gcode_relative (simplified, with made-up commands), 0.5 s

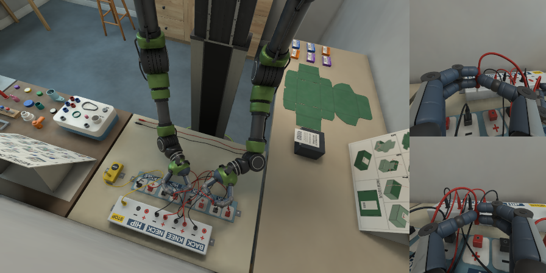R 511 1 80, 99 17 4, 16 -98 7, 0, tips 0 -10 127, 12 7 131, -12 8 131. L 510 150 133, 98 -19 2, -19 -98 -6, 0, tips 0 8 126, 12 -8 130, -12 -9 130. Base. Camera 664 124 810, -52 -10 -85, -28 96 6

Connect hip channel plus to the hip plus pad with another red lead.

T1 G91 G1 X0.1 Y0.4 Z-3.1 A0.0 B0.0 C0.0 S0.0
T1 M100 (thumb) 0.0 3.0 -1.6
T1 M100 (index) 0.0 -2.1 -1.7
T1 M100 (middle) 0.0 -2.1 -1.7
T2 G91 G1 X0.0 Y0.0 Z-3.0
